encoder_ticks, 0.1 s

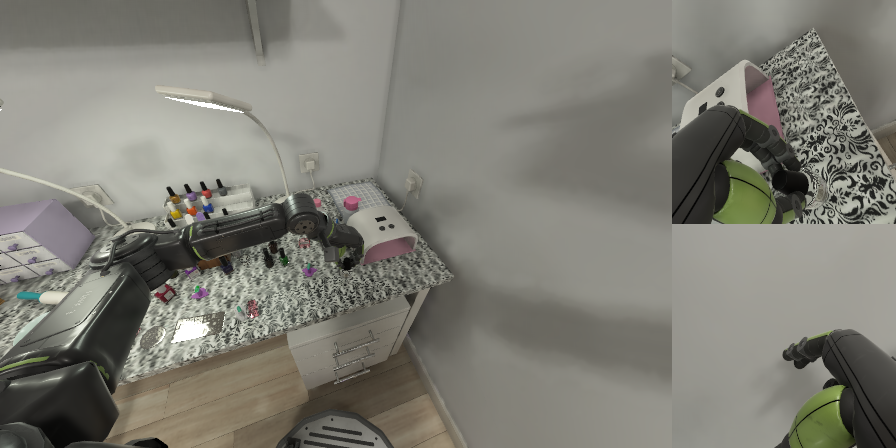R joints 20 139 50 127 93 -87 157, 334 -237 1371, 93 19 -30, 23 -97 9, 96, tips 15 -12 123, 23 106 124, 6 106 125, -10 41 66, -21 39 60. L joints 69 34 -75 103 67 -60 11, 482 19 848, -1 1 -100, -55 84 1, 15, tips 16 -30 124, 24 -60 125, 6 -60 125, -10 -43 56, -22 -42 51. Torso joints 355. Base. Head 7 42. Camera 111 1 1330, 73 9 -68, 12 -99 -1
2270,3634,2622,3491,3106,1058,3838,96,15,-12,123,23,106,124,6,106,125,-10,41,66,-21,39,60,2834,2431,1189,3223,2810,1364,2176,15,16,-30,124,24,-60,125,6,-60,125,-10,-43,56,-22,-42,51,355,0,0,2048,2126,2530

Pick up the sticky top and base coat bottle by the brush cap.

2271,3639,2625,3490,3109,1057,3839,96,15,-12,123,23,106,124,6,106,125,-10,41,66,-21,39,60,2834,2435,1190,3226,2811,1364,2175,0,17,-49,118,22,-51,122,6,-48,120,-10,-43,56,-21,-41,52,355,-26,37,1992,2125,2529
